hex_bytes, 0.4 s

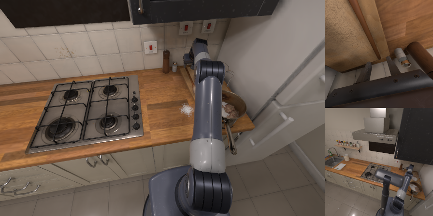R 184 589 837, -8 88 46, -99 -1 -15, 45. Base. Head -10 52. Camera 675, 0 79 62, 100 0 0

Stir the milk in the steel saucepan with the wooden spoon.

8AB7E199E7F38047E7AC8800800800800800
